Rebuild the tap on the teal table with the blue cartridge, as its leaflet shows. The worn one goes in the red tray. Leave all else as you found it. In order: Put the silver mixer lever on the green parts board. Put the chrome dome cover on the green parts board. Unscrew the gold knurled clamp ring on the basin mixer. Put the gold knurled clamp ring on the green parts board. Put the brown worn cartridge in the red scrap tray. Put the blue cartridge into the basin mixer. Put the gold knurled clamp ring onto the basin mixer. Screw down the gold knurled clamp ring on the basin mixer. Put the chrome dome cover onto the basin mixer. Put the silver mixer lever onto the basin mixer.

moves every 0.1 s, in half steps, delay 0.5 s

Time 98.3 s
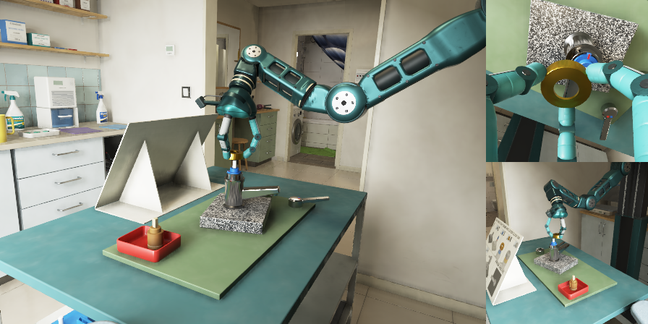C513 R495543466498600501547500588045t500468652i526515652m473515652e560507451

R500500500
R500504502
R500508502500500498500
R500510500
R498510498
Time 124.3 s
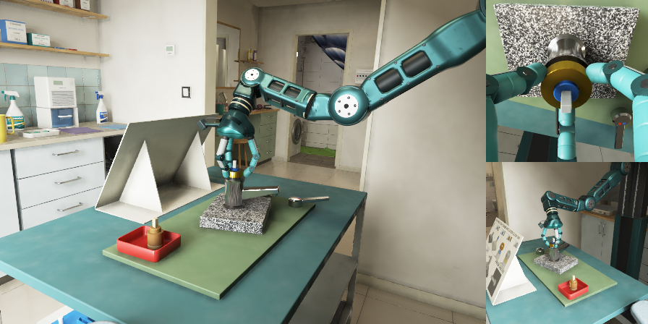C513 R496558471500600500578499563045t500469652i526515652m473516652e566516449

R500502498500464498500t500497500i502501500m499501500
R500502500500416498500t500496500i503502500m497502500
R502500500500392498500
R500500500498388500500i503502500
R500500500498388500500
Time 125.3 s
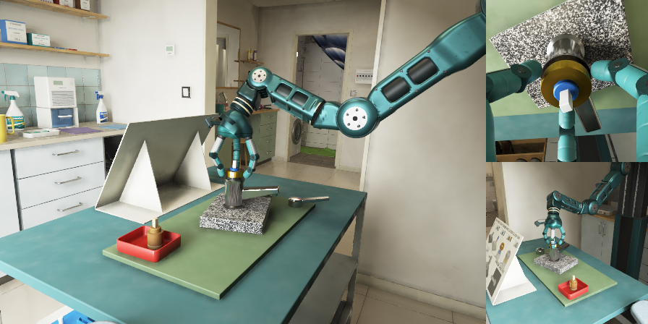C513 R496558471500600501584499554056t500464652i531518653m468518653e567516449

R500500500500508500500t500502499i497499499m503498499
R500500500500550500500t500508497i491495496m510494496
R502500500500580500500t500513496i486492493m516491493
R502500500500598500500t500515496i483490493m519489492
R502500500500606500500t500514496
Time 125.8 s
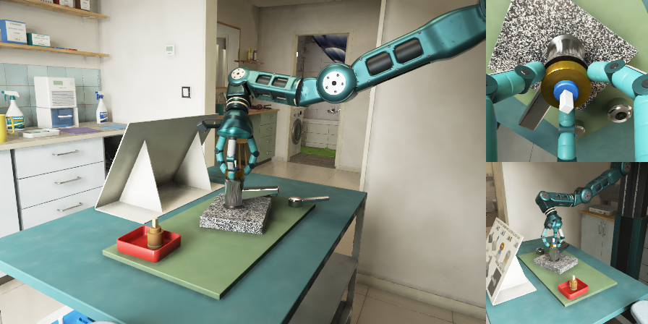C513 R496558471500600501507499600048t500468653i527516653m472516653e555495456

R502498500500610500500
R500498500500612502500t500511497i487492495m514492495
R500500498500612502500t500504499i495497498m505497498
R500498498502606500500t500499500i501500500m499500500
R498498498502570500500t500499500
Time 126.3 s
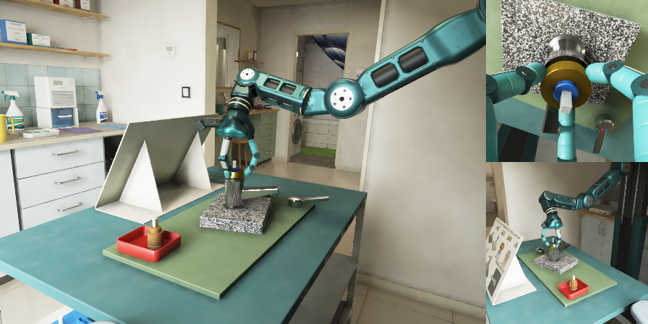C513 R496558471500600501564499577045t500469652i526515652m473516652e565513451

R498500498500522500500t500498500i501501500m499501500
R500502500500462500500t500498500i501501500m499501500
R502502500500414498500t500496500i502501500m497502500
R502500500500392498500
R500498502500390500500i503502500
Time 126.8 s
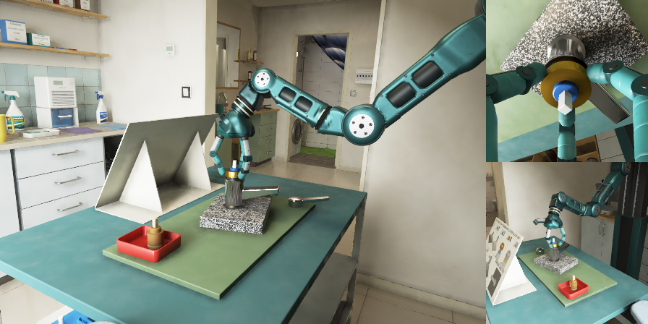C513 R496558471500600501599500489048t500468653i527516653m471517653e570522442

R498500500498388500500
R498500500498390500500t500502500i497498500m503498500
R500498500498396500500t500505500i495497500m505497500
R500498500500406500500t500505500
R500498500500428500500t500505500i495497500m505497500
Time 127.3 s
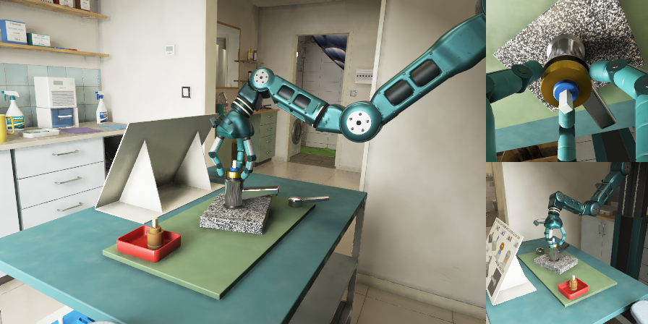C513 R496558471500600501589499545055t500464653i530517653m468518653e567516449

R500498500498462498500t500500499i495497500m501499500
R500500500500506498500t500505498i494496497m507496497
R500500500500550500500t500510497i488493495m513493495
R502500500500580502500t500515495i483490492m518489492
R500500500500598502500
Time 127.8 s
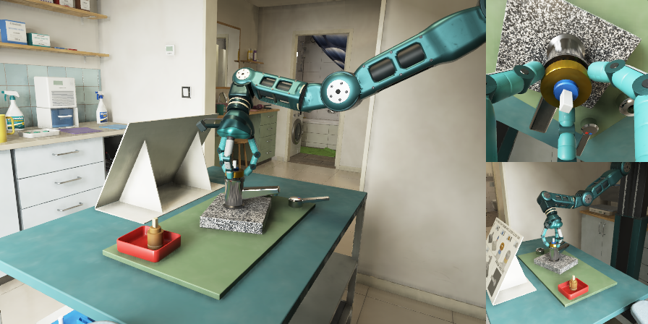C513 R496558471499600501516499599048t500467653i527516653m472516653e556497456

R500500500500608500500
R500500500500610500500
R500500498500612502500t500511497i487492495m514492495
R500500498502612502500t500504499i495497498m505497498
R500500498502606500500t500499500i501500500m499500500
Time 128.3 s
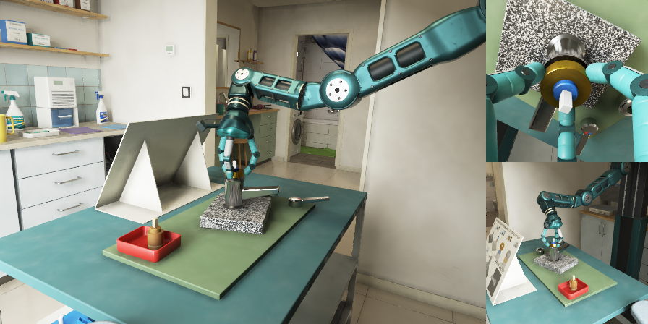C513 R496558471500600501547499588045t500468652i526515652m473515652e562509453

R498498500500570500500t500499500
Rt500498500i501501500m499501500
R498500500500504500500t500497500i502501500m499501500
R500502500t500496500i503502500m497501500
Rt500499500
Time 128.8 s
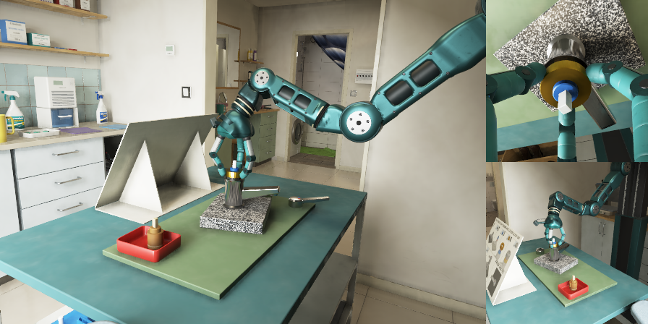C513 R496558471500600500600500505046t500468652i526515652m473516653e570522443

R500502498500494500500
R500500498500458498500t500500499i502501500
R502500500500416498500t500499500
R502500502500394500500
R500500502500390500500
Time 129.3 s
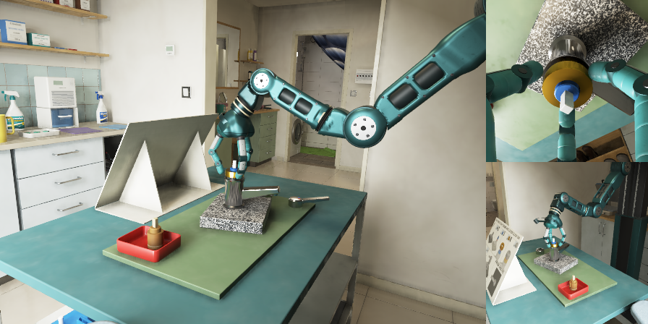C513 R496558471500600500599500484054t500464652i530517653m469518653e570522442

R498498502498388500500
R498498500498388500500t500502500i497499499m503498499
R498500500498396500500t500504500i495497499m505497499
R500500500500406500500t500504500i495497500m505497500
R500498500500428500500t500504500m504498500
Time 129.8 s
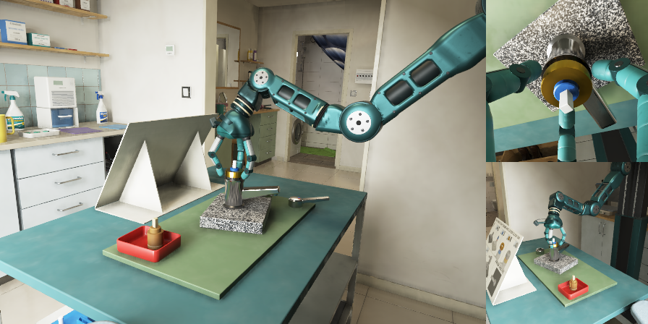C513 R496558471500600501589499545057t500463652i532518653m468518653e567516449

R500498500500464500500t500501500i496498500m499500500
R500500500500506500500t500502500i497498499m504498499
R500500500500550500500t500508497i491495496m511494496
R502500500500580500500t500513496i485492494m517490493
R502500498500598500500t500513496i485492494m518490493
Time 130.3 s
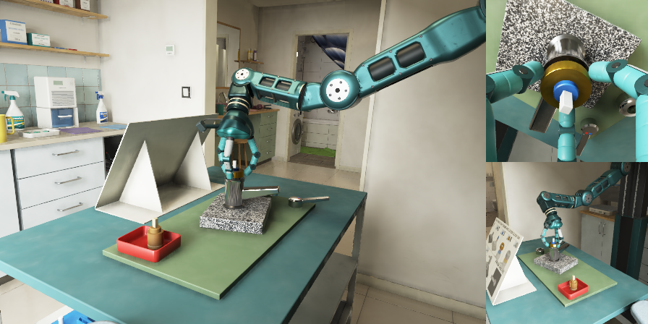C513 R496558471500600501522499598049t500466652i528516652m472516652e557500455

R500500498500608502500
R500500498500612502500
R500500498500614502500t500512496
R500500498500614502500
R498500500500608500500
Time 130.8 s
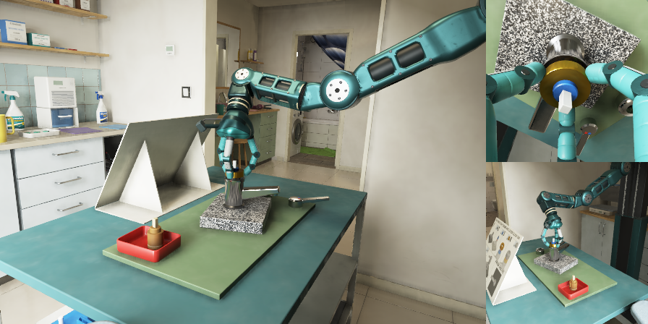C513 R496558471500600501546499589045t500468652i525515652m473516652e562509453

R496498500502572502500
R498498500502530502500
hold
hold
Rt500510497i488493495m513492495
